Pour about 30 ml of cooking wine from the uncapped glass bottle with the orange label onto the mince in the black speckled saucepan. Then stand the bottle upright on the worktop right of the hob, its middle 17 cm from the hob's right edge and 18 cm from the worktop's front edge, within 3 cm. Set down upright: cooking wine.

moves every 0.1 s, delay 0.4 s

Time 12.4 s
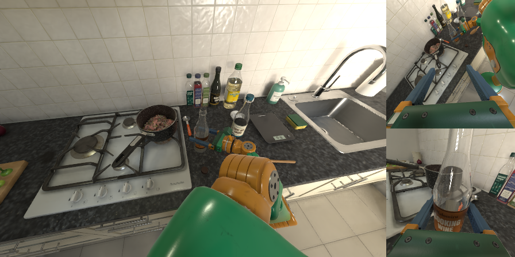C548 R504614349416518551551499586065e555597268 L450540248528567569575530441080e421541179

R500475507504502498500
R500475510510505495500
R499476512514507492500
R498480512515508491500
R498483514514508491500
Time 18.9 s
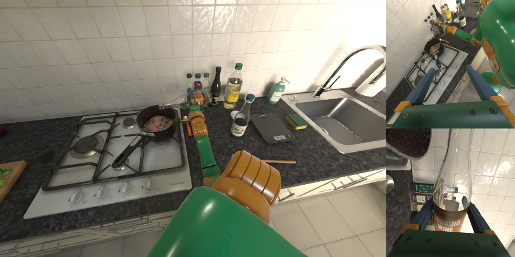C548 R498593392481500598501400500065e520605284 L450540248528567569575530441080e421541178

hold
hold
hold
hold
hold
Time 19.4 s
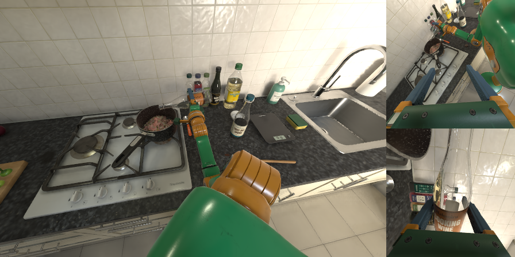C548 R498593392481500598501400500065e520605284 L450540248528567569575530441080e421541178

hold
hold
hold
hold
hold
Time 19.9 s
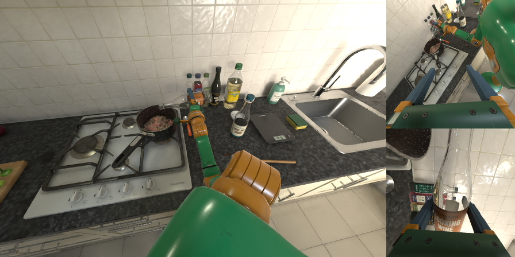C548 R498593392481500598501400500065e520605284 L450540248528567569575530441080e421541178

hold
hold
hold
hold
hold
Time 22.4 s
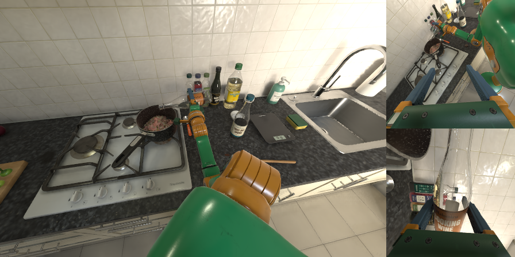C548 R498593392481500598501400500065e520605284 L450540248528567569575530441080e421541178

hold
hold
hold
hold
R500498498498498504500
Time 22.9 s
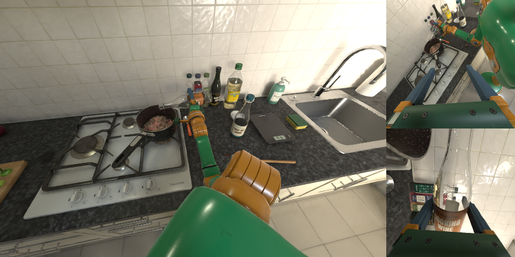C548 R498593392481500598501400500065e520605284 L450540248528567569575530441080e421541178

R500497497496496509500e515499504
R503496494495495512500
R505495491494494514500
R507496487493494515500
R508496484492494515500
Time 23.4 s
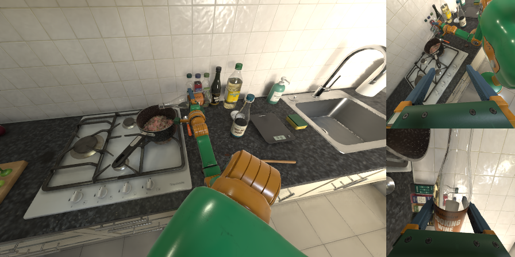C548 R498593392480501598505400502065e521605284 L450540248528567569575530441080e422541178

R510496481492494515500
R511498480492494515500
R513498478491494516500
R515499476491494515500
R516500474491494514500
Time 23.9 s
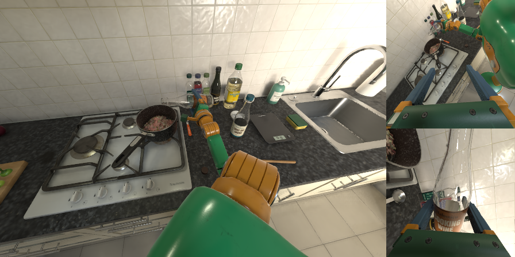C548 R500591386468507595530406517065e533604283 L450540248528567569575530441080e421541178

R517501474491494514500
R517503473490494515500
R517504472490494514500
R517506472489494513500e533471478
R518507473488495513500e523475478
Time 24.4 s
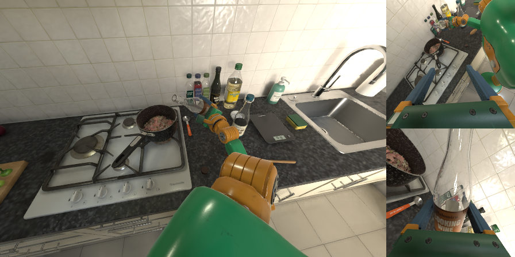C548 R507591374455512588551423537065e548601276 L450540248528567569575530441080e421541178

R518509473488495513500e509486477
R517509474489495513500
R516509475488495513500
R515511475488494512500
R514513476487494512500
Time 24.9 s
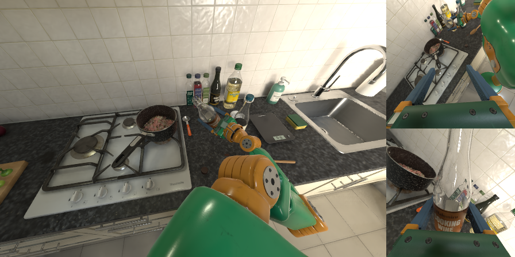C548 R515594360442516580563448557065e564589264 L450540248528567569575530441080e421541178

R513514477487494512500
R512516478487494511500
R512519479487494510500
R511523481490496507500
R510526483494497504500
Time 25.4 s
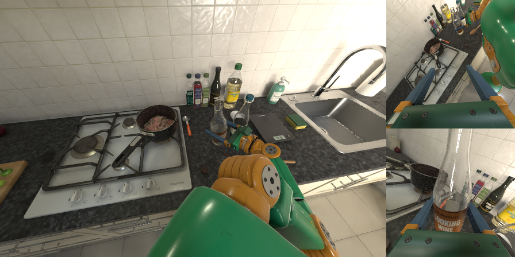C548 R523600346428517568565481574065e562587254 L450540248528567569575530441080e421541179

R506524489497499502500
R503518495
R501510498
hold
hold
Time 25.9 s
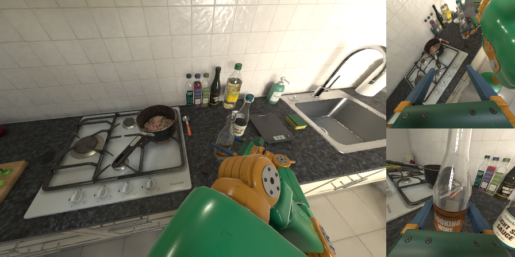C547 R528611337422517560561500579065e560589254 L450540248528567569575530441080e421541179

hold
hold
hold
R500500500500500500500
hold
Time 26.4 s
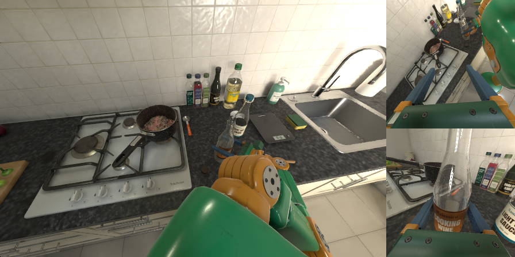C547 R528613337422517560561500579065e560589254 L450540248528567569575530441080e421541179

hold
hold
hold
hold
hold
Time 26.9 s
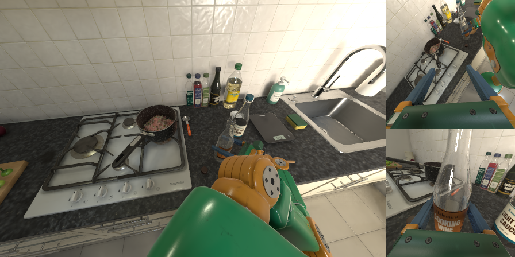C547 R528613337422517560561500579065e560589254 L450540248528567569575530441080e421541179

hold
hold
R500500499500500500515
hold
hold
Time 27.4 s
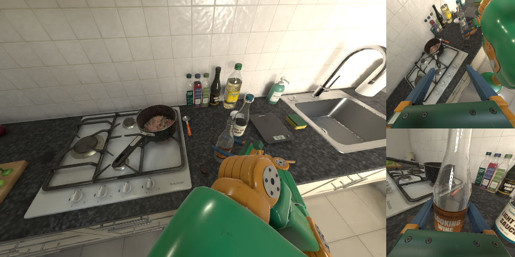C547 R528613337422517560561500579065e560589254 L450540248528567569575530441080e421541179

hold
R504500497
R513500490499500500500
R523498483
R530494477e500496491
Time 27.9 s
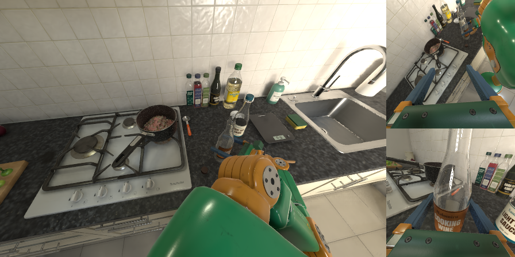C547 R528613337422517560561500579080e560589254 L450540248528567569575530441080e421541179

R535490473e497498491
R539485470e499497493
R539480470499500500500e503494496
R535478473e506492498
R529478477e508489499
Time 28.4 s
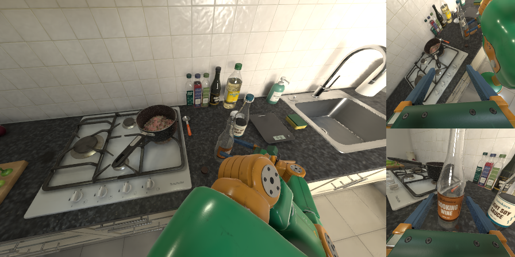C547 R539611329422518560561500579080e561587251 L450540248528567569575530441080e421541179

R522479483
R514484489
hold
R500498499
hold
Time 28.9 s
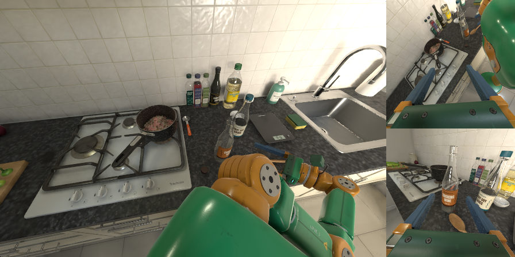C547 R557601315422518560562500579080e562584248 L450540248528567569575530441080e421541179

hold
hold
hold
R499501501
hold
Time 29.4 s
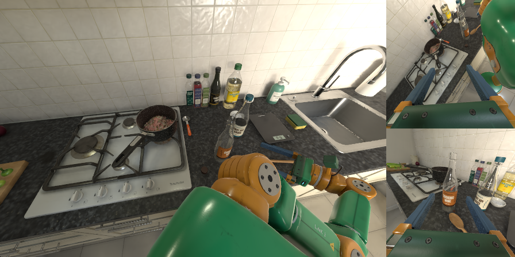C547 R559598314422518560561500579080e564581248 L450540248528567569575530441080e421541179

hold
hold
hold
hold
hold
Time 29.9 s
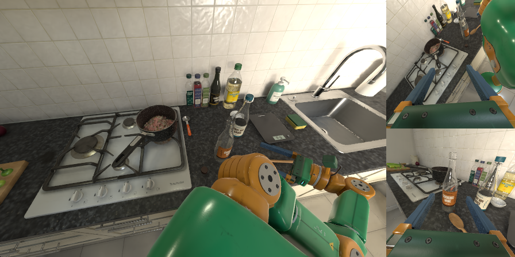C547 R559598314422518560561500579080e564581248 L450540248528567569575530441080e421541179

hold
hold
hold
hold
hold
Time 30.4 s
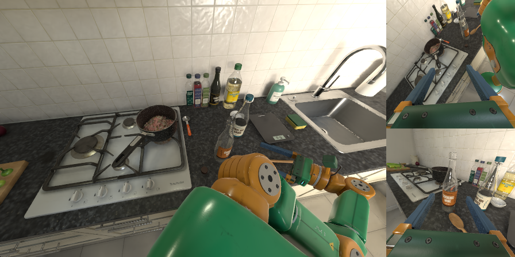C547 R559598314422518560561500579080e564581248 L450540248528567569575530441080e421541179

hold
hold
hold
hold
hold
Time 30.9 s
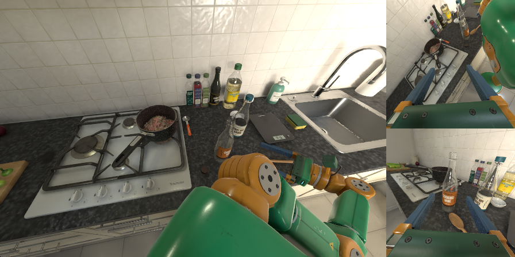C547 R559598314422518560561500579080e564581248 L450540248528567569575530441080e421541179

hold
hold
hold
hold
hold
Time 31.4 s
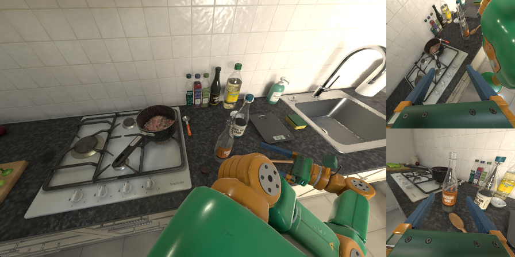C547 R559598314422518560561500579080e564581248 L450540248528567569575530441080e421541179

hold
hold
hold
hold
hold
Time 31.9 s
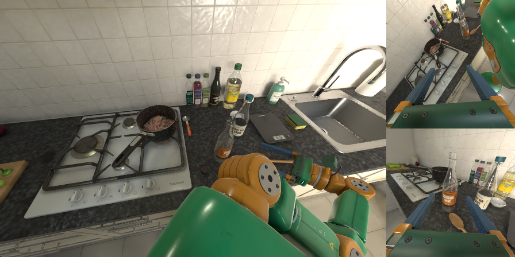C547 R559598314422518560561500579080e564581248 L450540248528567569575530441080e421541179

hold
hold
hold
hold
hold
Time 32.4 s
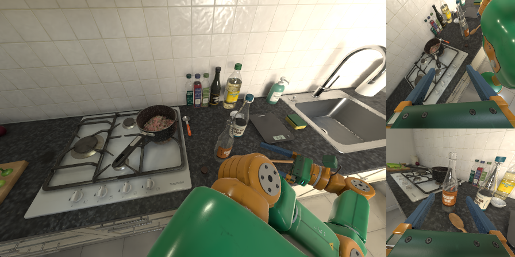C547 R559598314422518560561500579080e564581248 L450540248528567569575530441080e421541179

hold
hold
hold
hold
hold
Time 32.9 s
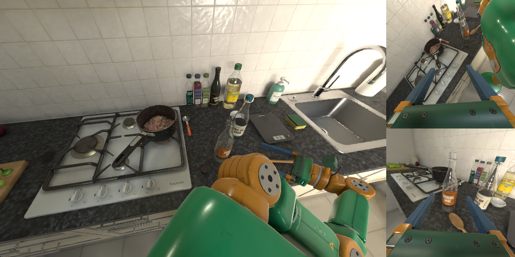C547 R559598314422518560561500579080e564581248 L450540248528567569575530441080e421541179

hold
hold
hold
hold
hold
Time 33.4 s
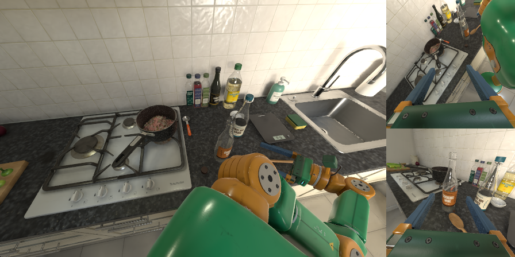C547 R559598314422518560561500579080e564581248 L450540248528567569575530441080e421541179

hold
hold
hold
hold
hold
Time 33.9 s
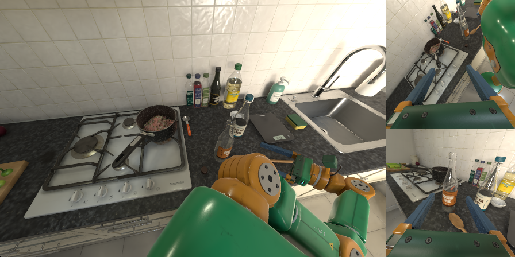C547 R559598314422518560561500579080e564581248 L450540248528567569575530441080e421541179

hold
hold
hold
hold
hold
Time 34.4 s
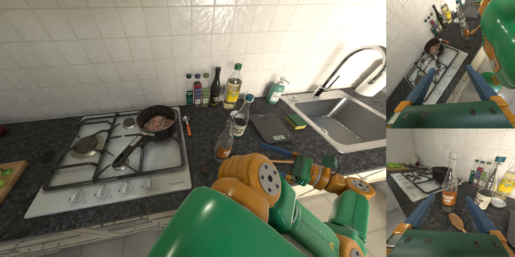C547 R559598314422518560561500579080e564581248 L450540248528567569575530441080e421541179

hold
hold
hold
hold
hold
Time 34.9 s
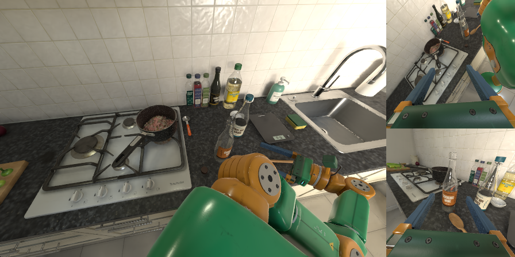C547 R559598314422518560561500579080e564581248 L450540248528567569575530441080e421541179

hold
hold
hold
hold
hold
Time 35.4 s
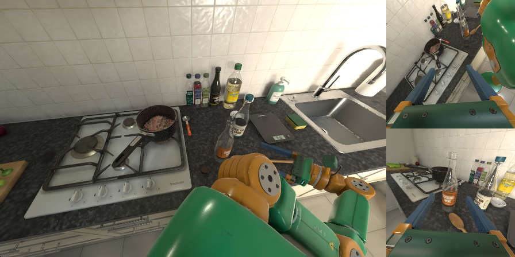C547 R559598314422518560561500579080e564581248 L450540248528567569575530441080e421541179

hold
hold
hold
hold
hold
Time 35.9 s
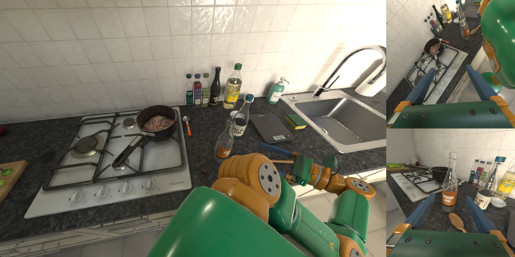C547 R559598314422518560561500579080e564581248 L450540248528567569575530441080e421541179

hold
hold
hold
hold
hold
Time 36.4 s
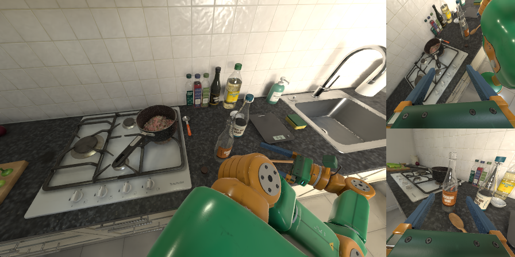C547 R559598314422518560561500579080e564581248 L450540248528567569575530441080e421541179

done
